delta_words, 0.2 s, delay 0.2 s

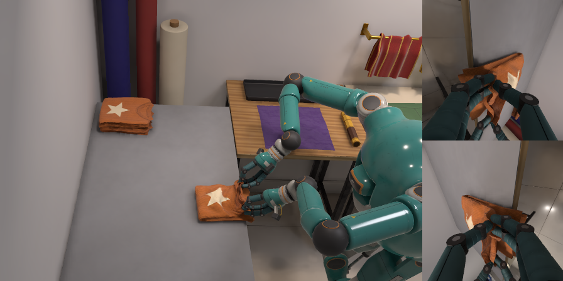R 226 1239 1226, -67 69 -28, 70 71 6, 0, tips 0 -8 146, 12 5 147, -12 5 147. L 235 1238 1098, -71 69 15, -70 -71 -6, 0, tips 0 8 146, 12 -5 147, -12 -5 147. Base. Camera 1290, 6 65 76, 100 -9 0

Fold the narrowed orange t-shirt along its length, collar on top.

R left 1 away 1 tipaway 0 open 1t500516492i500487494m500488494 L right 0t500484492i500514493m500512494 B500500500
